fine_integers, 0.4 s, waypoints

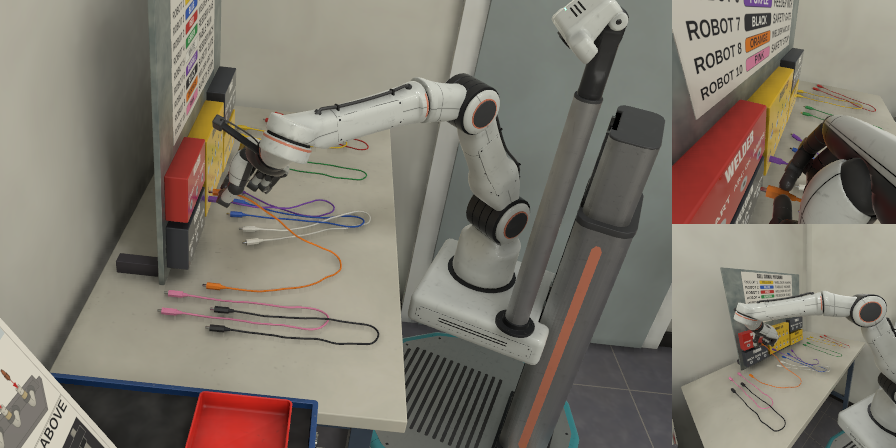R 552 429 162, 44 16 -88, 35 -94 0, 0, tips 25 51 154, 26 79 156, 10 64 89, -14 61 79, -31 59 72. Base. Camera -102 1474 918, 30 -78 -55, -90 -42 11
55177,42950,16228,-29238,-5244,-7238,0,2462,5137,15418,2624,7929,15631,955,6373,8889,-1405,6132,7925,-3130,5912,7184,0,0,0

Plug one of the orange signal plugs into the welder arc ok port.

56864,43656,16184,-29285,-5149,-7234,18,2561,5795,15122,2731,7313,15321,953,6356,8915,-1421,6162,7881,-3077,5910,7188,24,10,-1
